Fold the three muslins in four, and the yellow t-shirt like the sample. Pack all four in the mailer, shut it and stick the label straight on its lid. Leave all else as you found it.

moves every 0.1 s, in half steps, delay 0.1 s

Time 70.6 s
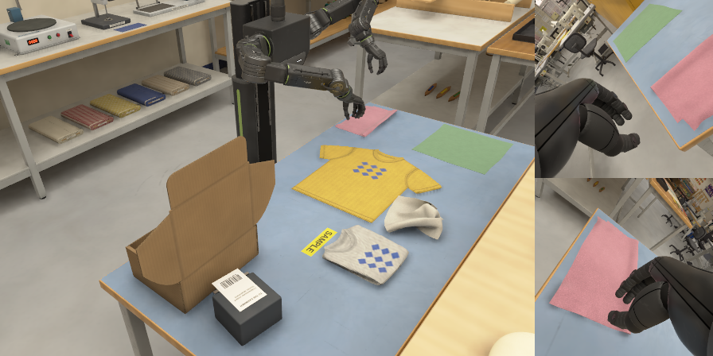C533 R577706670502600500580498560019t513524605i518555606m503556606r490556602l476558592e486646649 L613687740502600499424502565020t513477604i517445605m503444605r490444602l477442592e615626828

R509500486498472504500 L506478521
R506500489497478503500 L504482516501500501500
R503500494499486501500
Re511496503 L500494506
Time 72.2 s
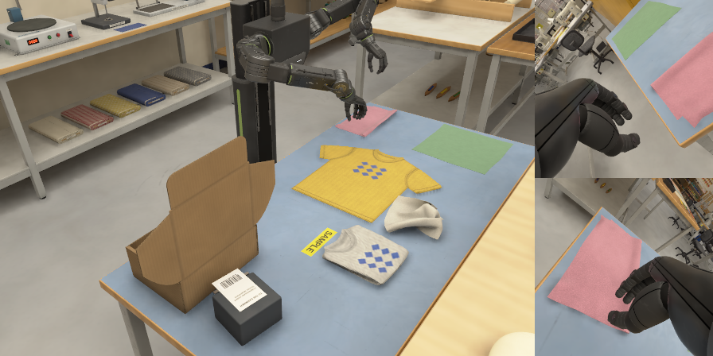C533 R577707669500600500581500558019t513524605i518555606m503556606r490556602l476558592e487645649 L612688740500600500424500565020t513477604i517445605m503444605r490444602l477442592e615626827

R487500518500538500500 L485528475
R488500517500538500500 L485528478499500499500
R488500517500540500500e490478504 L485526478
R488500517501540499500e490492501 L487526480e506498459
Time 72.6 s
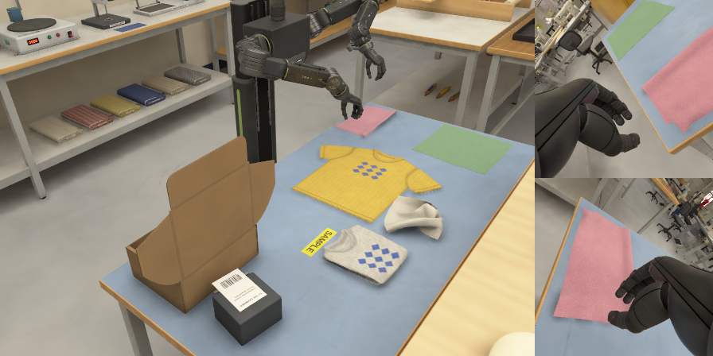C533 R575707672501600500593499537019t513524605i518555606m503556606r490556602l476558592e484639650 L610693735500600500424500565020t513477604i517445605m503444605r490444602l477442592e617626819

R488500517501540499500e490506498 L487524480
R490498515501540499500 L487524480
R491500514499540499500 L488524481
R491500514499540499500 L489524483499502499500
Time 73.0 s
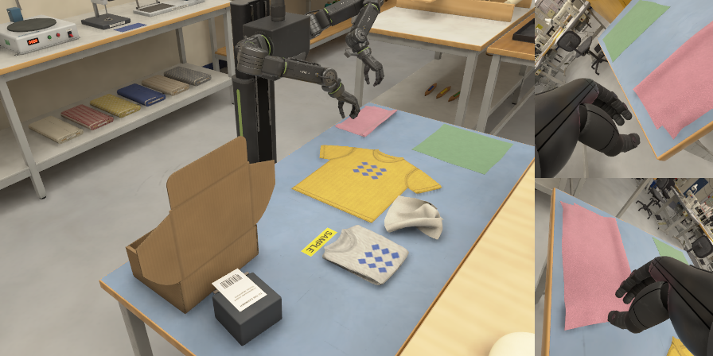C533 R573707675501600500599499512019t513524605i518555606m503556606r490556602l476558592e482639650 L608698732501600500424501565020t513477604i517445605m503444605r490444602l477442592e618626812

R493500512499540499500 L491524484
R493500512501540499500 L491522487
R494500511501540499500 L491520487
R493500510501540499500 L492520488
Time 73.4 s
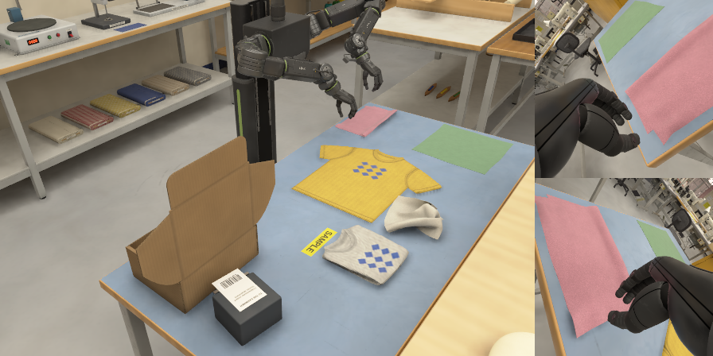C533 R572707677502600499599498487019t513524605i518555606m503556606r490556602l476558592e483640650 L606703728501600500425501566020t513477604i517445605m503444605r490444602l477442592e619628806

R493502510499540499500 L493518490
R494502508499540499500e527502502 L493520490
R494506511499540499500e534502504 L492528488499500499500
R494512514500540500500e541504506 L491540484
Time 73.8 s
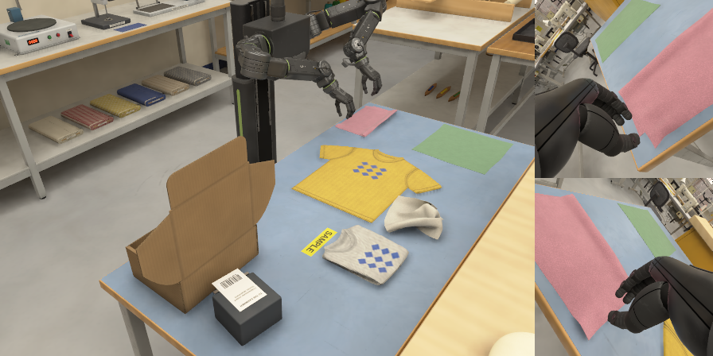C533 R571708678502600499594497466019t513524605i518555606m503556606r490556602l476558592e486642649 L605706726501600500425501566020t513477604i517445605m503444605r490444602l477442592e620630802

R491530517500536500500e544508506 L491550481
R492546515500532500500e547518506 L491554481
R493554512500526500500e545524507 L492546488
R496548507500522500500e534528504 L495532494
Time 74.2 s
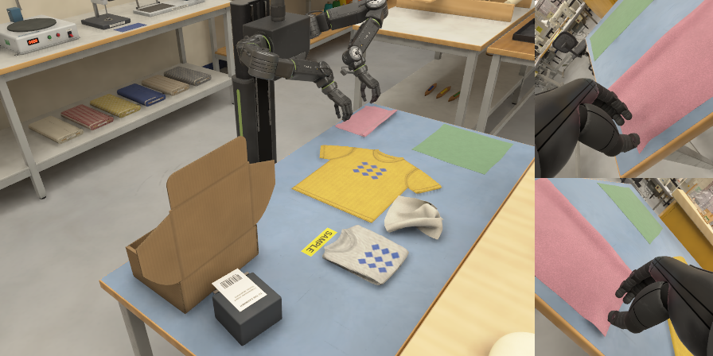C533 R570712681503600498582497442019t513524605i518555606m503556606r490556602l476558592e493643650 L603715723502600499425502566020t513477604i517445605m503444605r490444602l477442592e621635795

R496530504
R497512503500506500500
hold
hold
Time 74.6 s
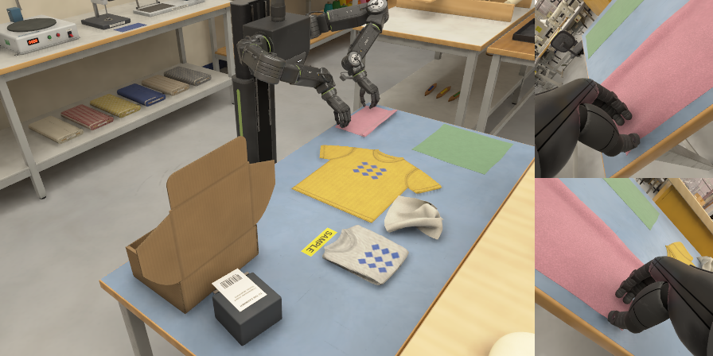C533 R569719681502600498576497435019t513524605i518555606m503556606r490556602l476558592e497647651 L603719722502600499425502566020t513477604i517445605m503444605r490444602l477442592e621637792

R500500500
R500502500 L500502500
R499504501
R499506501 L499504501
R499506501 L499504501
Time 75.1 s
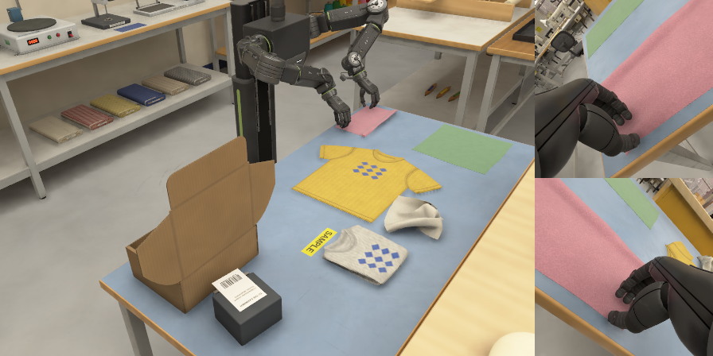C533 R569719681502600498575497434019t513524605i518555606m503556606r490556602l476558592e497647651 L603719722502600499425502566020t513477604i517445605m503444605r490444602l477442592e621638792

R499506501 L499504501
Rt500499500 L499506501
L499506501
L499506501
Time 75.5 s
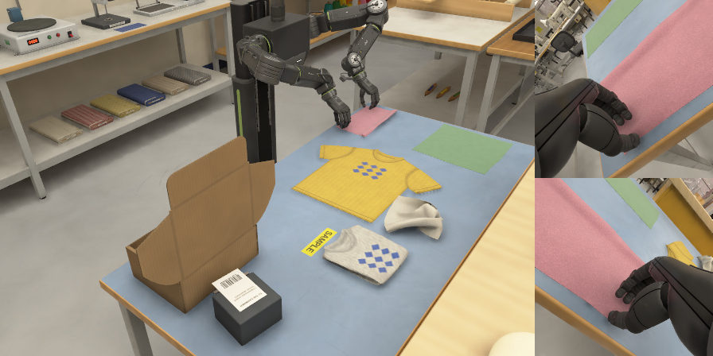C533 R569720681503600498575497434019t513524604i518555605m503555605r490556602l476558592e498647651 L603720722502600499425502566020t513477604i517445605m503444605r490444602l477442592e621638792

R499506501
Lm500501500
hold
Li501500500
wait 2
R500506500t500504500i500495500m500495500r500495500l500495500 L500506500t500496500i500504500m500504500r500505500l500505500
R501506499 L501506499
R503506497t500504500i500494500m500495500r500495500l501495500 L503504497i500504500m500504500r500505500l500505500
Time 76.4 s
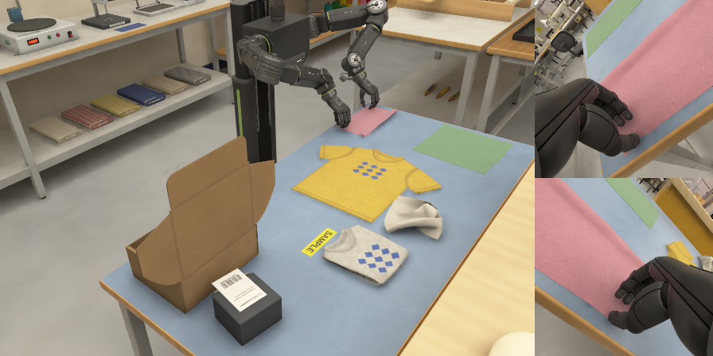C533 R569720681503600498575497434015t512525604i518553606m503553605r490554602l476555592e498648651 L603720722502600499425502566017t512477604i518447605m503447605r490447602l477445592e621638792

R504506496t500504500i500494500m500495500r500495500l501495500 L506504497t500494500i500505500m500505500r500505500l500506500
R504504496t500504500i500494500m500495500r500495500l500495500 L507504496r500505500l500506500
R504506496t500505500i500493500m500495500r500495500l500495500 L507506496t500493500i500505500m500505500r500505500l500506500
R504506496t500505500i500493499m500495500r500495500l500495500 L507506496t500492499i500505500m500505500r500505500l500506500
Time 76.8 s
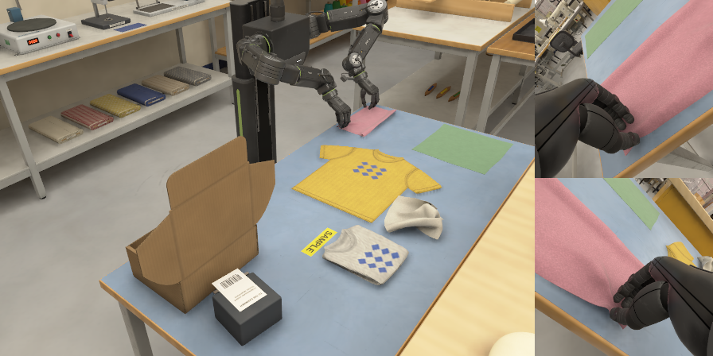C533 R570720681503600498575497434005t512529605i518547606m503547605r490547602l477549592e498648651 L604720721502600499425502566011t512476605i518452605m503452605r489453602l477452592e621638792

R503506497t500505500i500493498m500495500r500495500l500495500 L507504496t501490499i500505500m500505500r500505500l500506500
R503506497t500506500i500494498m500495500r500495500l500495500 Lt501489499i500506500m500505500r500505500l500505499
Rt501505500m500494500r500495500l500495500 Lt500491499i500506499m500505500r500505500
Rt502508497m500498499 Lt500492499i500505498m500505500
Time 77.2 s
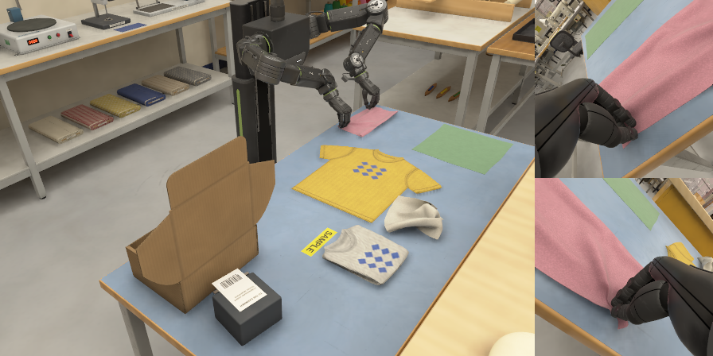C533 R571720680503600498575497434000t511532606i518540605m503542606r490541603l476543592e498648651 L605720720502600499425502566000t513469605i518458606m503458605r489459602l477459592e621638792

R499506499t502515495i499494498m501496498 L500506500t500492499
Rt502520492i499492496m501495497 Li499502499m500501499
Lt501488495i499505498m501502498
Rt502518493 Lt502483493i498508497m501503498
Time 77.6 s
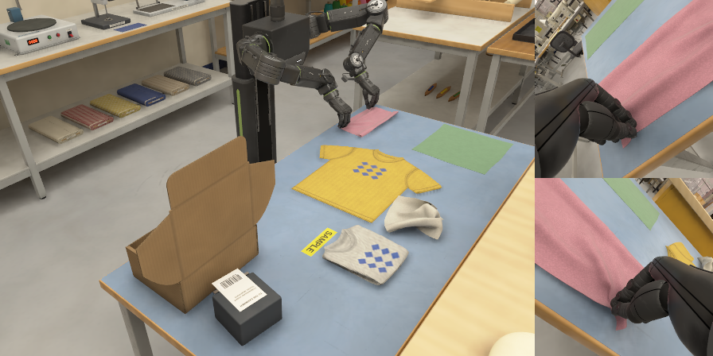C533 R571720680503600498575497434000t512534605i519538604m504541605r490539602l477540592e498648651 L604720720502600499425502566000t512466606i518459605m503461605r489462602l477460591e621638792

L501504501t502480493i498511496m501505498
hold
R499504501 Lt502482493m500505498
hold
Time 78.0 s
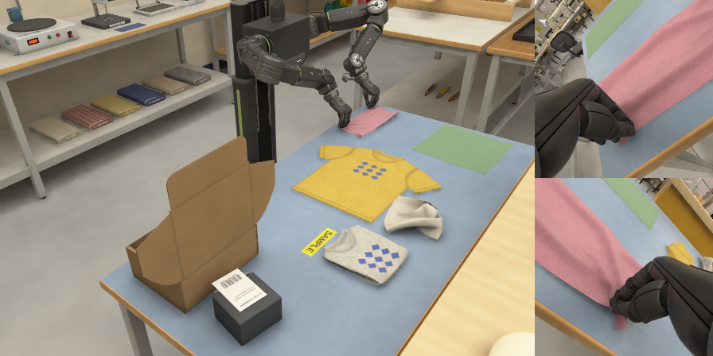C533 R571720680503600498575497434000t512535605i520538604m503541605r490539602l477540592e498648651 L605720720502600499425502566000t512464605i514458605m504462605r489462602l477460591e621639792

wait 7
Rt502515494i497493497m500496498 Lt502483493i502511496m500503498l500500501
R501504499t501502500i498505502m499508502r498511503l496510502 L503504500t501497499i503502500m499490503r498489503l496490503
R503504497t500475503i500526505m499532504r498529504l495529502 L504504499t500525502i502477503m498467504r496465504l495471502
R504504496t500456499i498546500m500546500r498544500l499540496 L506504497t500543499i501459501m498453501r500455501l499460496
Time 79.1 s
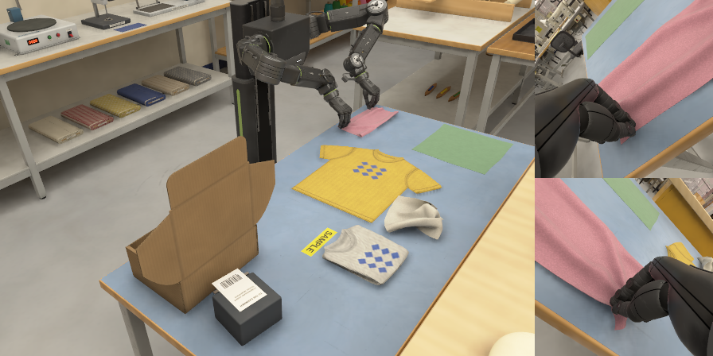C533 R571720680503600498575497434000t512535605i520543606m503543605r489545605l474546593e498648651 L605720720502600499425502566000t512465605i517458606m503459606r488455604l474454594e621639792

R506506495t501453496i500540498m501542499r501538497l503532493 L506504495t501547496i500457498m501455499r500467498l504467492
R506508495t501468494i496535492m502531496r502522496l503518494 L506506495t502538492i500468494m503466495r503485497l504482493
R506504495t500487497i496521492m502520495r502510497l503508496 L506504495t501513497i500483495m504477494r502491497l503493496
R504500496t500499499i498509496m501513495l502504498 L504500496t500501500i500495498m502486495l501494497
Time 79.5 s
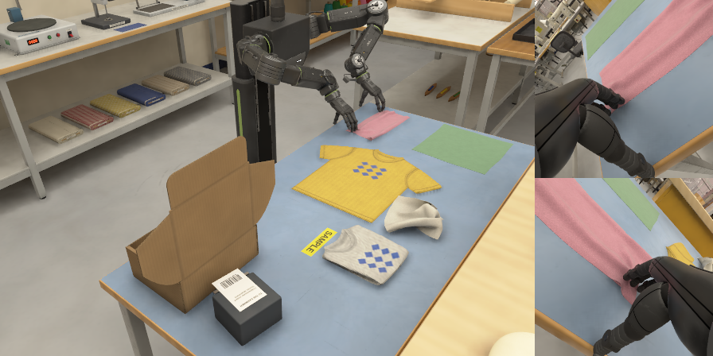C533 R572720678502600498575497434081t513488603i518592603m504591605r489588603l475584588e498648651 L606720719502600499425502566081t513514602i517412605m504409605r488415604l476418589e621639792

R503498497t500503501i500498501m501506498l501503498 L503498497t499495502i501500500m500501500
R503498497t500503501i501493503m499494502 L503498497i500502501m498508503
R504500496i501493503m499491504 L506500497m498509504
R507502496m499492503 L506500497m499505502
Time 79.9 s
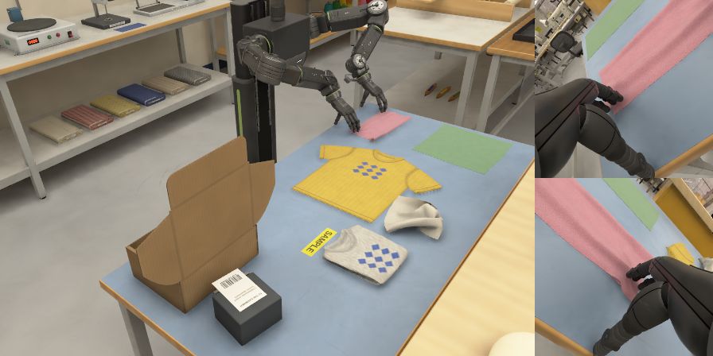C533 R573720678502600498575497434081t513489603i517592603m504596603r489590602l476587586e498648651 L607720718502600499425502566081t513511603i518410604m504407604r489410602l477412586e621639791

R507504496 L506502497
R504504496 L504502496m500502500
R504504496m500498500 L506502495
R504504496 L506502495
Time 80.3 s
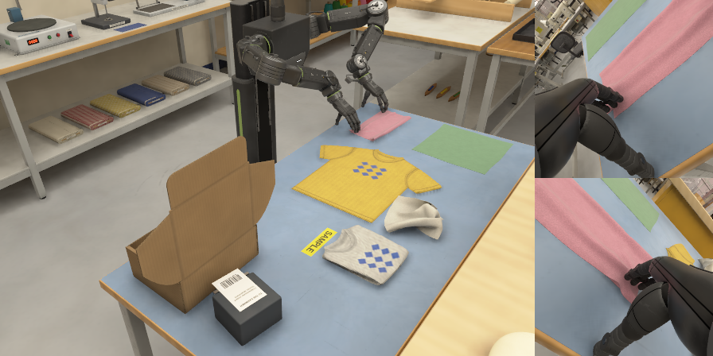C533 R574720677503600498575497434081t513489603i517590604m503590605r489590602l476588586e499648651 L608720717502600499425502566081t513511603i517410604m504411605r489410602l477412586e621639791

R506502495 L506502495
R506502495m500500501 L504502496
R506502495t500501500 L506502495
R504502496m500501501 L506502495
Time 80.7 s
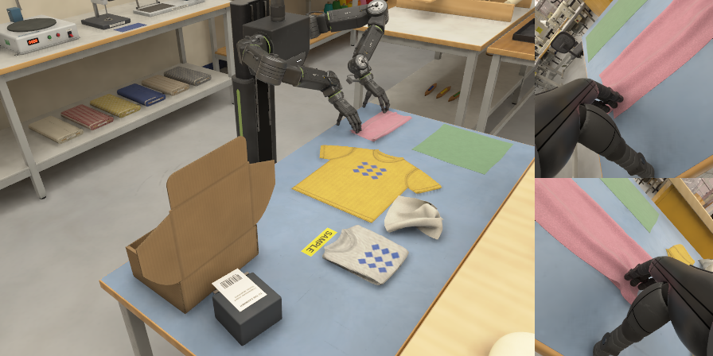C533 R576720676503600498575497434081t513489603i517589604m503589605r489590602l476588586e499648651 L609720716502600499425502566081t513511603i517410604m504411605r489410602l477412586e621639791

R504504496 L506502495m500499501
R504502496 L504502496
R506502495 L504502496
R506502495 L506502497m499499500
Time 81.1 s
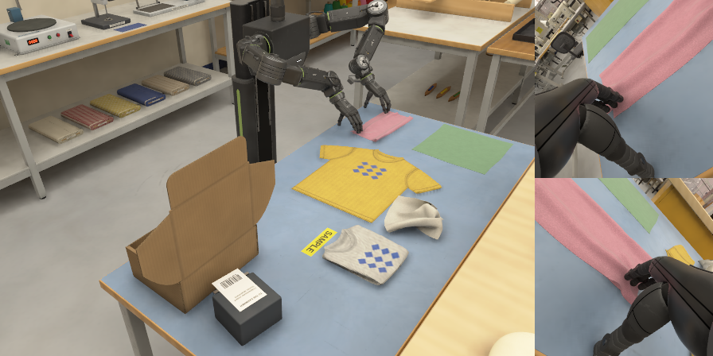C533 R577720675503600498575497434081t513490603i517589604m503590605r489590602l476588586e499648651 L610720715502600499425503566081t513511603i517410604m504410605r489410602l477412586e621639790

R506502495 L507502496
R504502496 L507502496
R504502496 L504502496
R504502496 L504502496m500501500
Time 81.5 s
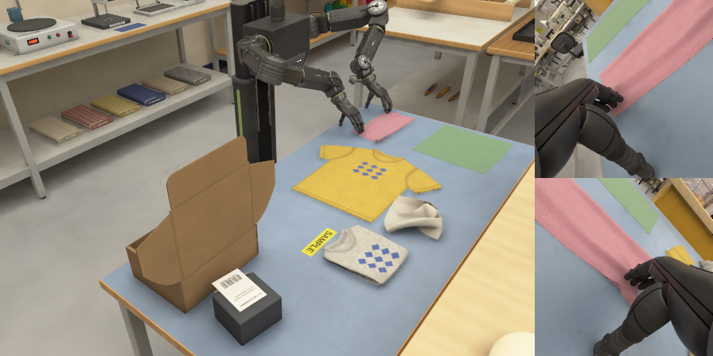C533 R578720674503600498575497434081t513490603i517589604m503590605r489590602l476588586e500648651 L612720714502600499425503566081t513511603i517410604m503410605r489410602l477412586e621639790

R506502495 L504502496
R506502495 L504502496
R506502495 L504502496m501500501
R504502496 L506502495
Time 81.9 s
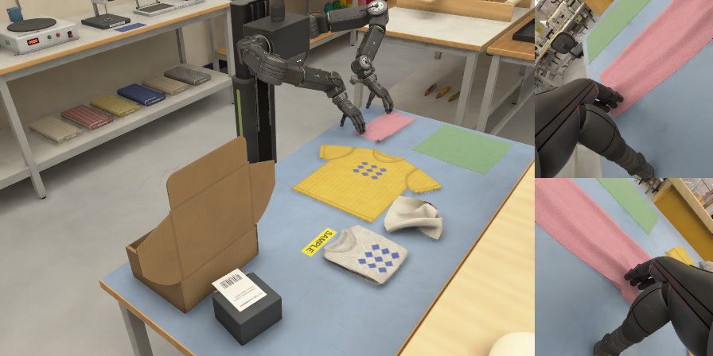C533 R579720673503600498575497434081t513490603i517589604m503590605r489590602l476588586e500648652 L613720713502600499425503566081t513511603i517410604m503411605r489410602l477412586e621640790

R504502496 L504502496
L503502497
hold
hold
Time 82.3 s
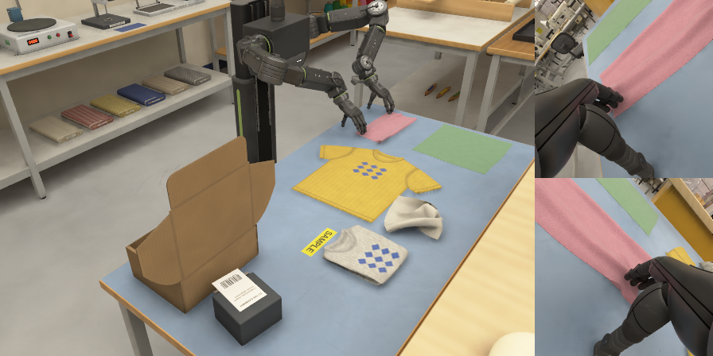C533 R580720672503600498575497434081t513490603i517589604m503590605r489590602l476588586e501648652 L613720712503600499425503566081t513511603i517410604m503411606r489410602l477412586e621640790

hold
Lm501499500
hold
hold
Rm501500499
hold
hold
Lm499500500
Rm500500501
hold
Lm500501500
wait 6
Rm499500501
hold
R500500500t500512501i500490501m500494500r500494500l501496502 L499498501t500494501i500506501m500507500r500505500l500504502
R499496499t500518502i500484502m500488500r500488500l501492504 L499494501t500489501i500511501m500512500r500511500l500508504
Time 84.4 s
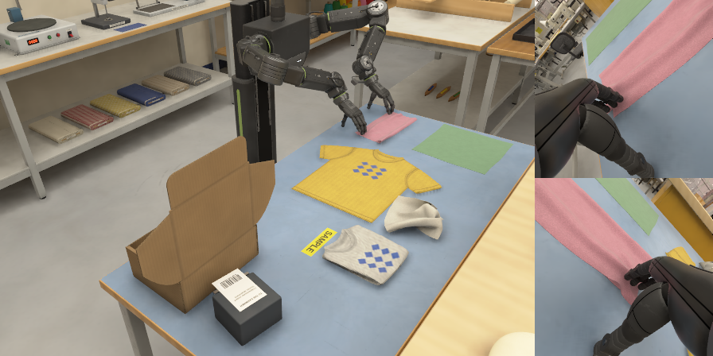C533 R580720672503600498575497434081t513490603i518589604m503590606r489590602l476588586e501648652 L613720712502600499425502566081t512511603i517410604m504410605r489410602l477412586e621640789

R499490499t500517501i500485501r500488500l501492504 L500488500t500487501i500512501m500513501r500511500l500508504
R499484501t500515501i500488500m500488500r500488500l500492504 L500482500500500503500t500487500i500512500m500513500r500511500l500506503
R500478500501500501500t500511500i500490500m500488500r500487500l500489503 L500476500t500488500i500512500m500512500r500511500l500508502
R500474500t500509500i500490500m500488500r500488500l500486502 L501474499500498503500t500487500i500511500m500512500r500511500l500511502
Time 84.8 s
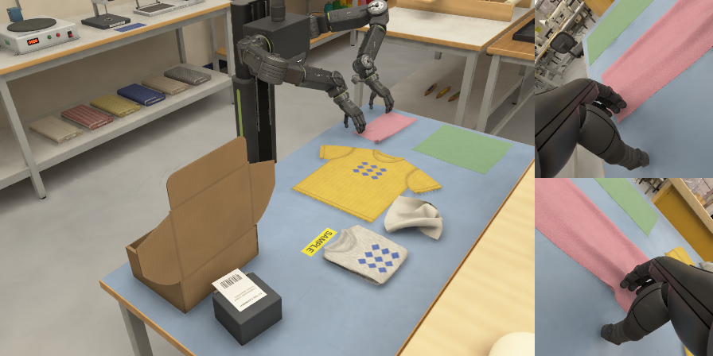C533 R580719672502600498575497434057t513507604i517573606m503579605r490578602l477580590e500648652 L614719712502600499425502566064t513499604i517423605m504422605r489421602l477420590e621639790

R504476496t500502500i500495500m500488500r500490500l500488500 L506476495t500497500i500504500m500505500
R509482492501500501500t500502500i500496500m500495500r500495500l500497499 L512484489t500494500i500502500m500501500r500506500l500507500
R515490486t500498500m500500499r500497500l500498500 L517490486501500501500t500499500i500502500m500502500r500502500l500501500
R517494486t500505499i500495499m500500499 L520494484t500497500i500505500m500505500r500504500l500504500
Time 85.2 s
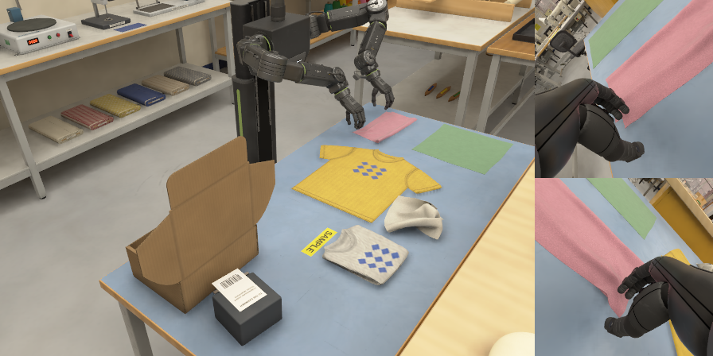C533 R581715671501600499575498434035t513515605i517563606m503563605r490563602l477564592e500646652 L615715711500600499424501565041t513487604i517434605m504434605r489434602l477432592e620637791

R517496486t500501500i500499500m500497500l500498500 L520496484t500501500i500501500m500501500e498496489
R516498488t500503500i500499500m500499501 L519496482t500493499i500504499m500501499e496496484
R515498486t500508499i500497500m500498500 L519496482t500498500i500502500m500502500
R515498486t499500500i500501500m500499500 L519498482t500498500m500501500
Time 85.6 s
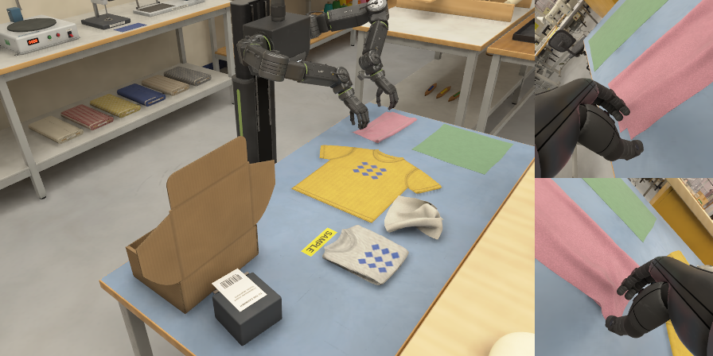C533 R584714669501600500575499434031t513517604i517560605m503562605r490562602l477563592e501645652 L618714708499600500424500565036t513486604i517437605m504436605r490438603l477436592e620636789

R516496485t500498500 L520498484t501493499i500504500m500503500
R517498486 L520498484t500498500i500501500m499500500
R517498486e513498505 L520498484t500501500i500499500m500501500
R516498485e513498505 L519500482
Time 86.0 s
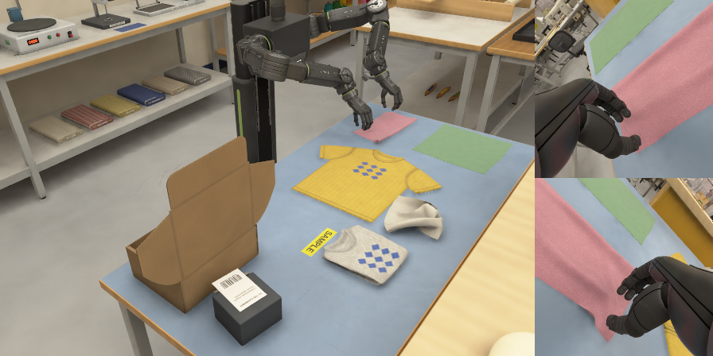C533 R587714666501600500576499435030t513518604i517561605m503561605r490562602l477563592e502646653 L623714705499600500424500565026t513479604i517441605m503439605r490438603l477436592e620637787

R515498486500500500500e514494506 L518500484
R513498488e513500505 L516498485
R512498492 L515498489
R509498492 L513498491
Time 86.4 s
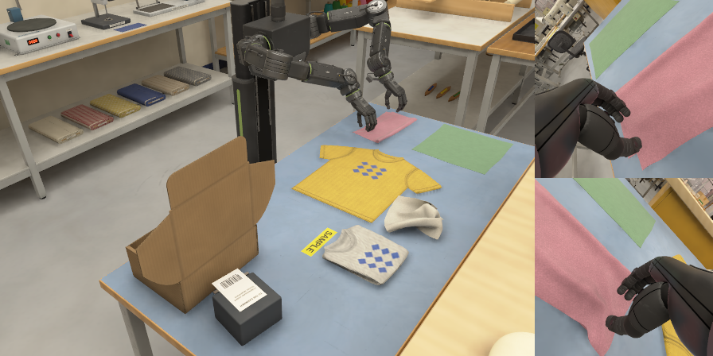C533 R590714663501600500576499434031t513518604i517561605m503561605r490562602l477563592e504645653 L626714702499600500424500565030t513482604i517439605m504439605r490438603l477436592e619637785

R506498495
L503498497
hold
hold
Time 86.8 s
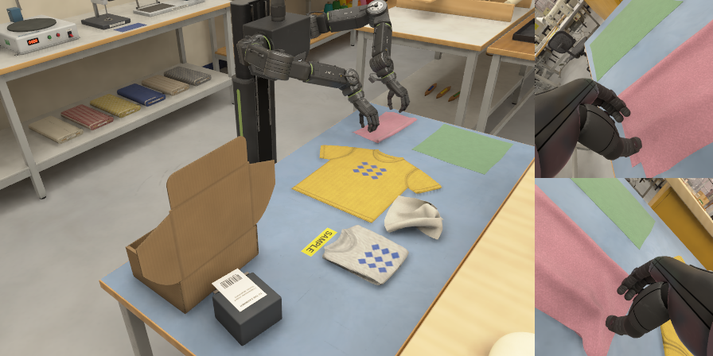C533 R592714662501600500575499434031t513518604i517561605m503561605r490562602l477563592e505645654 L628714700500600500424500565030t513482604i517439605m504439605r490438603l477436592e619638784

hold
L496500504t500499500i500502500m500501500r500504500l500505500
L490502507t500496500i500503500
L484502512t500499500i500502500m500502500r500502500l500501500
L480502516t500499500i500501500m500501500r500501500l500501500
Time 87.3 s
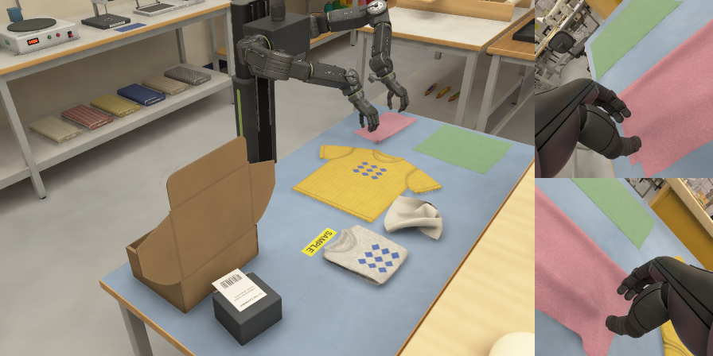C533 R592714662501600500575499434031t513518604i517561605m503561605r490562602l477563592e505645654 L627714700500600500424500565027t513480604i517441605m504440605r490441602l477440592e619638784

L478504518t500493499i500504499m500502500
L477508519t500499500i500501500m499500500e500498503
L481512515t500495499i500503499m500502499
L485516511501502499500t500502501i500499501m500501501
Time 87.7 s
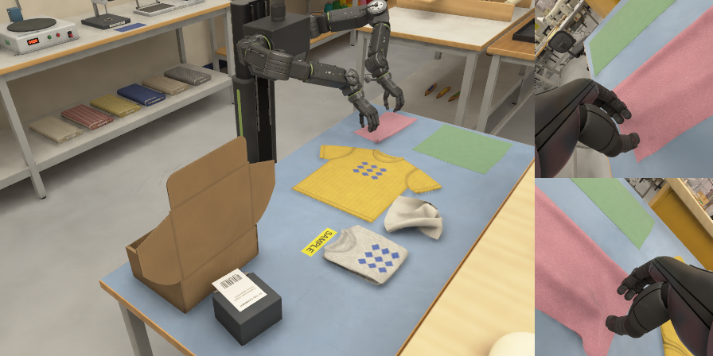C533 R592714662501600500575499434031t513518604i517561605m503561605r490562602l477563592e505645654 L623716703500600500424500565022t513477604i517443605m503441605r490442602l477441592e620638786

L490516507t500498500i500501500m500501500
L494514505t500503501i500499501
L497510503
hold
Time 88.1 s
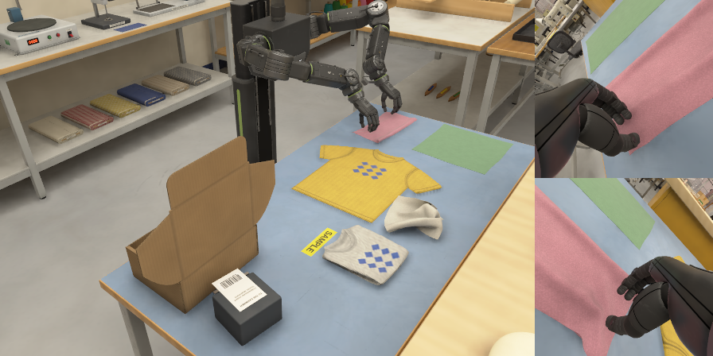C533 R592714662501600500575499434031t513518604i517561605m503561605r490562602l477563592e505645654 L622718704500600500425500566021t513477604i517443606m503443605r490442602l477441592e620639786

L499500501t500501500
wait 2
L499500501
L499504501
L499506501
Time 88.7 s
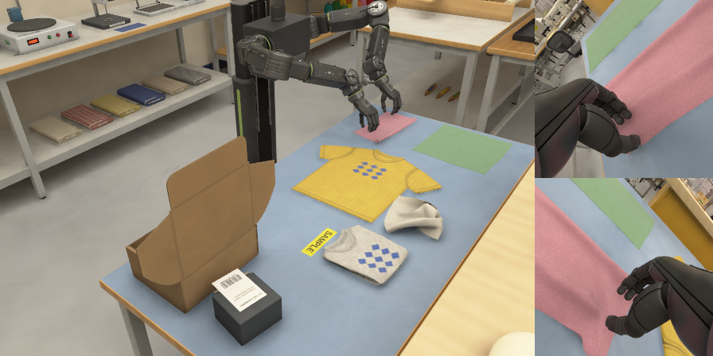C533 R592714662501600500575499434031t513518604i517561605m503561605r490562602l477563592e505645654 L622719704500600500425500566023t513479604i517443606m503443605r490442602l477441592e620639786

L499508501
L499508501
L499508501
Li501500500
